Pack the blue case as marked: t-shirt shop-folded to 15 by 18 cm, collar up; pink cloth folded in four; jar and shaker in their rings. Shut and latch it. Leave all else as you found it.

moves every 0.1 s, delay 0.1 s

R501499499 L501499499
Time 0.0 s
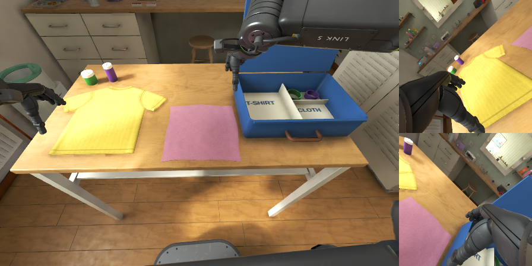C552 R523570359500600500491500600081t513490603i518589604m503590605r489590602l476588586e593521299 L406575323500600500509500400081t513510603i518411604m503410605r489410602l476412586e372544235

B501503500
B502510499
B504521498
B506532497
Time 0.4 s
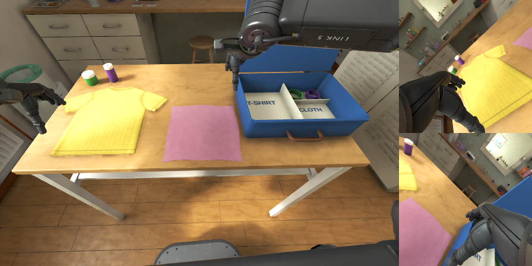C552 R523570359500600500491500600081t513490603i518589604m503590605r489590602l476588586e593521299 L406574323499600500509500400081t513510603i518411604m503410605r489410602l476412586e371544235

B508541496
B509549495
B510555494
B511560494
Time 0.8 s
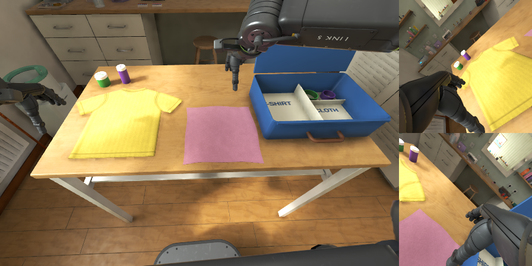C552 R523570359500600500491500600081t513490603i518589604m503590605r489590602l476588586e595521299 L406575323500600500509500400081t513510603i518411604m503410605r489410602l476412586e374544234

B512563494
B512564493
B512563493
R501500499 B512561494
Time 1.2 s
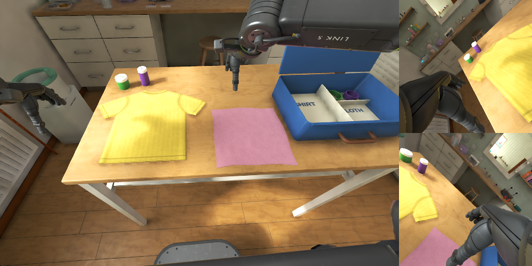C552 R523570359500600500491500600081t513490603i518589604m503590605r489590602l476588586e596521299 L407575323500600500509500400081t513510603i518411604m503410605r489410602l476412586e375544234

B511557495
B510551495
B508544495
B506535496
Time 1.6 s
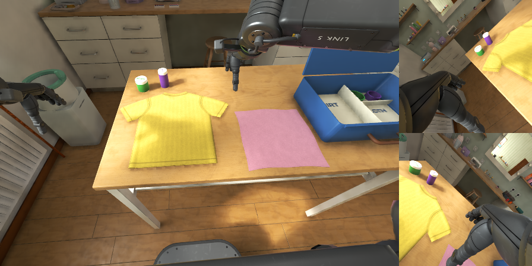C552 R524570359500600500491500600081t513490603i518589604m503590605r489590602l476588586e596521299 L407575323500600500509500400081t513510603i518411604m503410605r489410602l476412586e375544235

B505525498
B503514499
hold
hold
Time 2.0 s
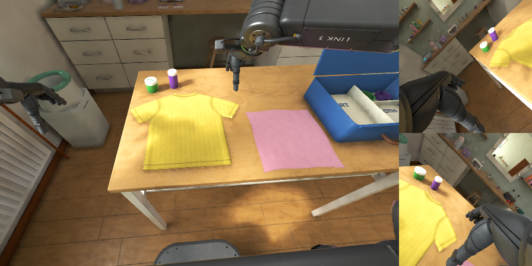C552 R524570359500600500491500600081t513490603i518589604m503590605r489590602l476588586e595521299 L407575323500600500509500400081t513510603i518411604m503410605r489410602l476412586e373544235

hold
hold
hold
hold
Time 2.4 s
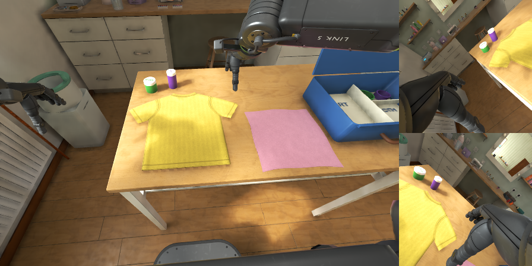C552 R523570359500600500491500600081t513490603i518589604m503590605r489590602l476588586e593521299 L406575323500600500509500400081t513510603i518411604m503410605r489410602l476412586e372544235

R499501498499501502500
R495503496496502507500
R488506493493504513500e500504502
R480509490488506520500e500504502 L501499499
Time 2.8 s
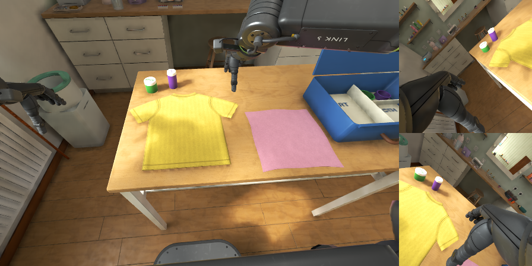C552 R522571358496600497492503600081t513490603i518589604m503590605r489590602l476588586e593521300 L406575323500600500509500400081t513510603i518411604m503410605r489410602l476412586e372544235

R472509487484509527500e499505503
R466508484479513533500e500508504
R461503484474518539500e500509504
R457496486469523545500e500512505
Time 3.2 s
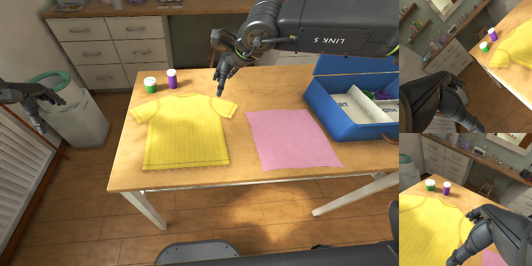C552 R511574353465592480500521598081t513490603i518589604m503590605r489590602l476588586e593523300 L407575323500600500509500400081t513510603i518411604m503410605r489410602l476412586e372544235

R455488491464529551500e501514505
R456479500458535555500e502516505
R463470512453541558500e502517505
R474465528447546561500e502518505
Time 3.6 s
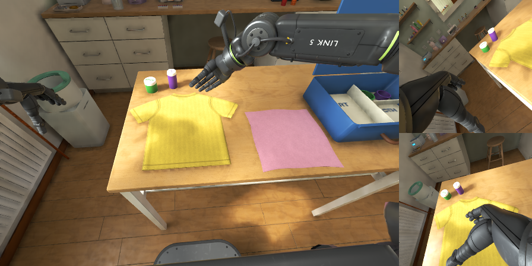C552 R494568350415544471507563577081t513490603i518589604m503590605r489590602l476588586e593526302 L407575323500600500509500400081t513510603i518411604m503410605r489410602l476412586e372544235

R490465545442552563500e502520505
R509472562437557565500e502521505
R531487575433561566500
R553508580430565567500
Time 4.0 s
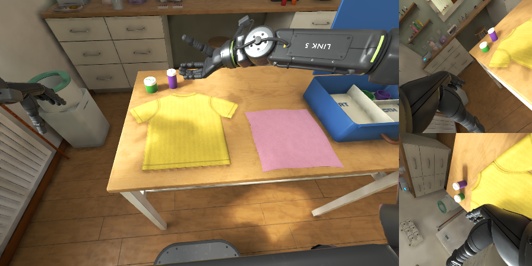C552 R490555367407472525478595522081t513490603i518589604m503590605r489590602l476588586e593532304 L407575323500600500509500400081t513510603i518411604m503410605r489410602l476412586e372544235

R573533578429569567500e501522504
R589559566429574566500e501521503
R598579546431576563500
R599582523436576558500
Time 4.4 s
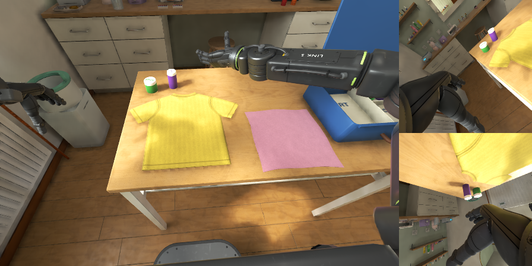C552 R516566396486484598418557497081t513490603i518589604m503590605r489590602l476588586e594539305 L407575323500600500509500400081t513510603i518411604m503410605r489410602l476412586e372544235

R592573501443574552500
R579559483449569544500e502501499
R558546474454556531500e498498501
R534532473457535517500e492498505
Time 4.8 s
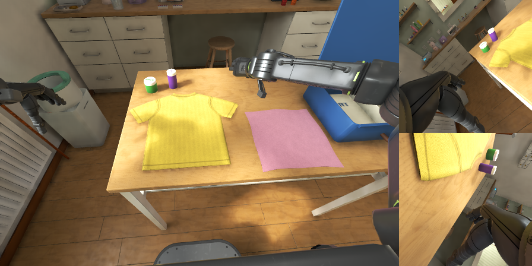C552 R548593397549556566414518548081t513490603i518589604m503590605r489590602l476588586e595544304 L407575323500600500509500400081t513510603i518411604m503410605r489410602l476412586e372544235

R512521476460514508500
R495512477463499507500
R484504477467490510500
R477498478471484514500e484502509
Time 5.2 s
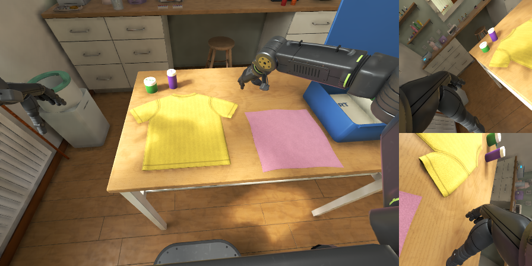C552 R552601388551583525421533552081t513490603i518589604m503590605r489590602l476588586e592544306 L407575323500600500509500400081t513510603i518411604m503410605r489410602l476412586e372544235

R472493479475481517500e484504509
R470488481480480520500e485503509
R470485484484481521500e487503506
R472482487488482521500e488503505
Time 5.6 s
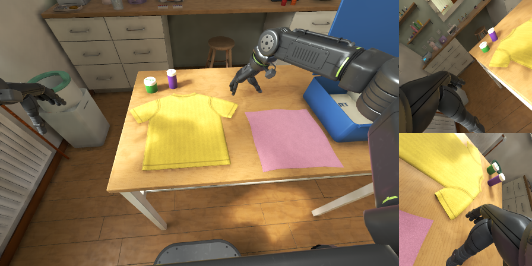C552 R543600380531595508407528525081t513490603i518589604m503590605r489590602l476588586e588544309 L407575323500600500509500400081t513510603i518411604m503410605r489410602l476412586e372544235

R475482489492484520500e490504505
R479483491494487518500e491502504
R484485493496490515500
R489488495498493511500
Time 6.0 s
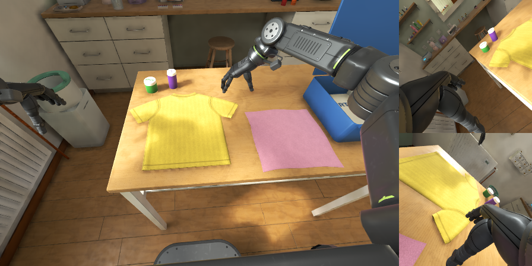C552 R534594377508600501400508505081t513490603i518589604m503590605r489590602l476588586e585545310 L407575323500600500509500400081t513510603i518411604m503410605r489410602l476412586e372544235

R493493497499495507500
R497496498
hold
hold
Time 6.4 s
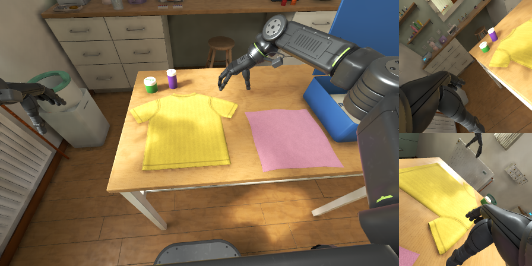C552 R531592376500600500400500500081t513490603i518589604m503590605r489590602l476588586e584546311 L407575323500600500509500400081t513510603i518411604m503410605r489410602l476412586e372544235

hold
hold
hold
R501499498
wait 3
L504499499500501500500
R501500499t500501500r500499500l500499500 L508499498500503500500r500502500l500501501
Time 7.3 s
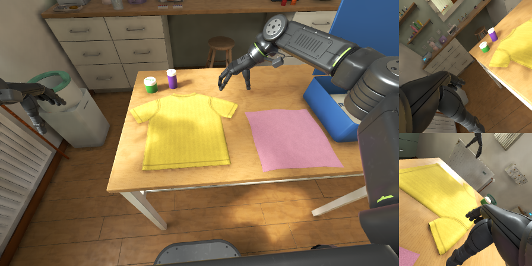C552 R531592375500600500400500500081t513490603i518589604m503590605r489590602l476588586e584546311 L407575323500600500509500400081t513510603i518411604m503410605r489410602l476412586e372544235

R501501499t500506502i500497501m500498500 L515499497500505500500t500494502i500503501m500502500
R501502499t500502501i500498501r500498500l500499501 L522500496500508500500t500498501i500502501r500502500
R501503498m500498500r500498500 L530500495500511500500t500492502i500504501m500503500r500502500l500501501
R501504498t500501500i500498500m500497500r500498500 L537501495500514500500t500481503i500510503m500507501r500504500l500503502
